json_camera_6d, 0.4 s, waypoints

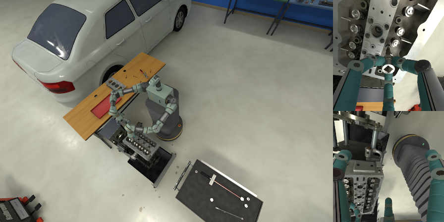R -522 114 1699, 22 43 87, 74 -66 14, 142, tips 0 -82 146, 71 41 147, -71 41 147. L -393 316 1622, -2 62 79, 26 76 -59, 17, tips 0 16 145, 13 -8 145, -15 -9 146. Base. Camera 2515, -9 -49 -87
{"right": {"position": [-0.522, 0.114, 1.699], "rotation": [-0.639, -0.611, 0.467, 0.736, -0.662, 0.141], "gripper": 0.142, "thumb": [0.000, -0.082, 0.146], "index": [0.071, 0.041, 0.147], "middle": [-0.071, 0.041, 0.147]}, "left": {"position": [-0.393, 0.316, 1.622], "rotation": [0.966, -0.191, 0.172, 0.256, 0.764, -0.592], "gripper": 0.017, "thumb": [0.000, 0.016, 0.145], "index": [0.013, -0.008, 0.145], "middle": [-0.015, -0.009, 0.146]}, "base": [0.000, 0.000, 0.000]}

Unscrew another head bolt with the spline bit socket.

{"right": {"position": [-0.522, 0.113, 1.700], "rotation": [-0.642, -0.609, 0.466, 0.733, -0.665, 0.141], "gripper": 0.142, "thumb": [0.000, -0.082, 0.146], "index": [0.070, 0.040, 0.147], "middle": [-0.071, 0.041, 0.147]}, "left": {"position": [-0.393, 0.312, 1.617], "rotation": [0.999, 0.045, -0.011, -0.042, 0.786, -0.616], "gripper": 0.002, "thumb": [-0.001, 0.001, 0.138], "index": [-0.008, 0.000, 0.133], "middle": [0.012, 0.006, 0.127]}, "base": [0.000, 0.000, 0.000]}
